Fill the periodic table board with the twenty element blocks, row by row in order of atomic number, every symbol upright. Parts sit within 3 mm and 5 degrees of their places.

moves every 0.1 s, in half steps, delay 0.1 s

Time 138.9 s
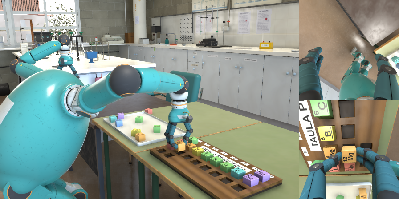C513 R527608516500600500413500451030t500477645i512524646m488524647e482534458 L372567684500600500597500476126t500575645i512426647m488426647e310544661

R501510499
R500510500
R500510500m500490497
R500508500t500511497i500491498m500491498
R500508500t500510497i500492498m500492498
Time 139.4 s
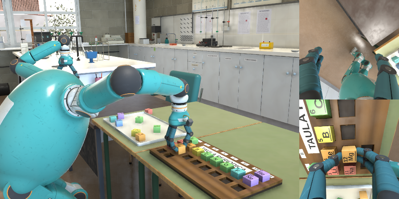C513 R528611516500600500413500451029t500477645i512523646m488523646e483534458 L372567684500600500597500476126t500575645i512426647m488426647e310544661

R500506500t500509497i500493498
Rt500508497m500493498
Rt500507498i500494499m500494499
hold
Rt500508498
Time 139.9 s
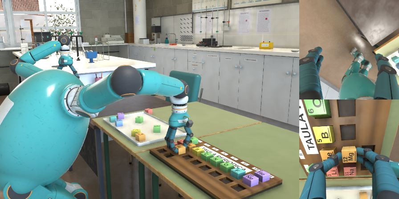C513 R528612516500600500413500451030t500477645i512524646m488524647e483534458 L372567684500600500597500476126t500575645i512426647m488426647e310544661

Rt500504499i500497499m500497499
Rt500500499i500500499m500500499
Rt500499500i500501500m500501500
Rt500498500i500502500m500502500
Rt500498500i500502500m500502500
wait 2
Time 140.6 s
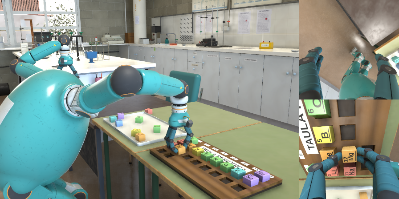C513 R527612516500600500413500451034t500475645i512526647m488526647e483534458 L372567684500600500597500476126t500575645i512426647m488426647e310544661

R500500500
R500496500t500498500
R500486500
R499474499t500494500i500504500m500504500
R499460499
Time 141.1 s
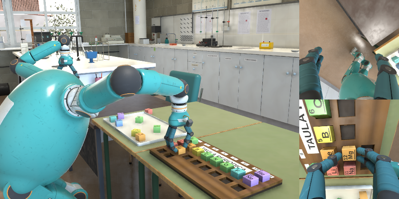C513 R527611516500600500413500451036t500473645i512526646m488526647e483534458 L372567684500600500597500476126t500575645i512426647m488426647e310544661

R500456500
R499464501t500499501
R499478501
R500490500
hold
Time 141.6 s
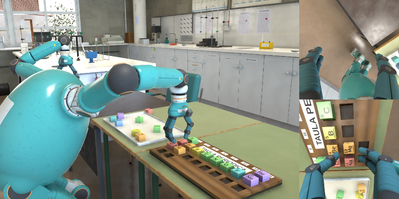C513 R527602516500600500413500451045t500468646i512530646m488530647e481533458 L372567684500600500597500476126t500575645i512426647m488426647e310544661

hold
hold
B496498500
B485494500
B471490499
B464488499
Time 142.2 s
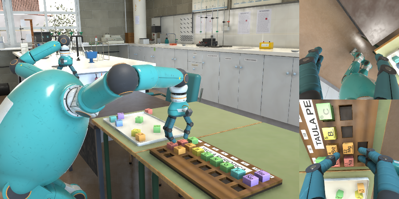C513 R526602514500600500413500451044t500469646i512530646m488530647e479533455 L371568683500600500597500476126t500575645i512426647m488426647e309544659

B469490499
B482494500
hold
hold
hold
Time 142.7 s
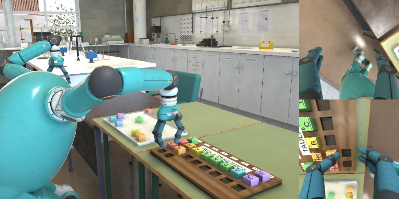C513 R517601503500600500413500451044t500469646i512530646m488530647e471533445 L362567671500600501597500475126t500575645i512426647m488426647e300544649

hold
hold
hold
R499500504
R495500511500504500500
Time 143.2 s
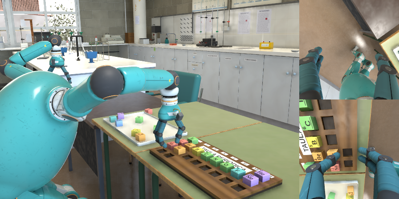C513 R518601503500600500413500451044t500469646i512530646m488530647e471533445 L362567672500600500597500475126t500575645i512426647m488426647e301544649

R484500529500512500500
R471500550500522500500
R457500576500534500500
R445500597500544500500
R440500611501550501500
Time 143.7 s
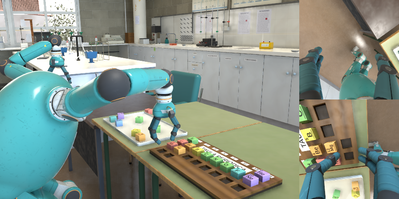C513 R512601514500600500406500466044t500469646i512530646m488530647e477536448 L362567672500600500597500475126t500575645i512426647m488426647e301544649

R436502618501554501500
R433502621501554501500e598564606
R431500623500554500500
R433500624501554499500
R431500623501554501500
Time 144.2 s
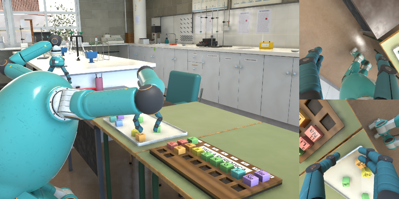C513 R494601546500600499401500513044t500469646i512530646m488530647e502552473 L362567672500600500597500475126t500575645i512426647m488426647e301544649

R431500623501554501500
R431500623501554501500e518504654
R431502623503554500500e501488646
R430502621503552500500e485474639
R430508621501552501500e473480635
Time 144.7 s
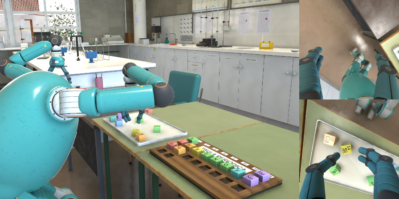C513 R476601579500600499419501559044t500469646i512530646m488530647e511556515 L362567672500600500597500475126t500575645i512426647m488426647e301544649

R434512620501552501500e461492629
R440518609503552500500
R448516594504546501500
R460514570504536501500
R474512547503524500500
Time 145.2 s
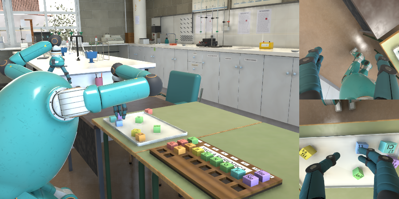C513 R459605609500600499454501589044t500469646i512530646m488530647e500554548 L362567672500600500597500476126t500575645i512426647m488426647e301544649

R488510524501512501500
R496504510501504501500
hold
hold
hold
hold
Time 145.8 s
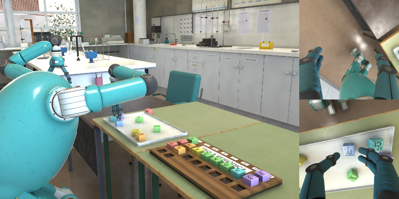C513 R455607616500600500464500593044t500469646i512530646m488530647e497555554 L362567672500600500597500475126t500575645i512426647m488426647e301544649

hold
R500510500
R500520500
R501530499
R501532499t500503500i500497500m500497500
R501528501t500504499
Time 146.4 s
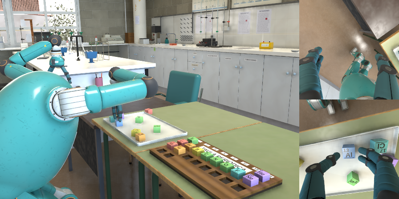C513 R455611616500600500464500593044t500469646i512530646m488530647e497558554 L362567672500600500597500475126t500575645i512426647m488426647e301544649

R500520500t500504500m500497500
R500510500t500506500i500495500m500495500
Ri500495500m500495500
Rt500505500i500495500m500495500
Rt500501500i500499500m500499500
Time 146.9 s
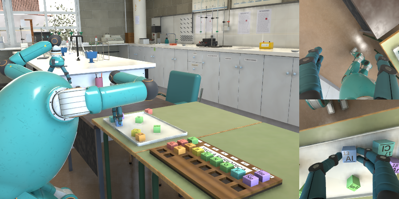C513 R456615616500600500464500593032t500476646i512524647m488525647e497560554 L362567672500600500597500475126t500575645i512426647m488426647e301544649

Rt500504498i500498499m500498499
Rt500505498m500497499
Rt500506498i500497499m500496499
Rt500505499i500496499
R500498500
R500496500
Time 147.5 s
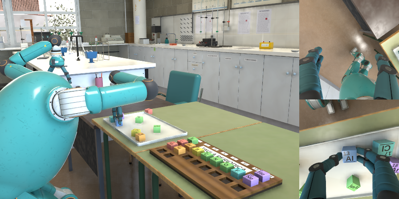C513 R456615616500600500464500593031t500477645i512525646m488524647e497560554 L362567672500600500597500475126t500575645i512426647m488426647e301544649

R500488500
R500482500
R500474500
R500466500e499472499
R500460497e499470499
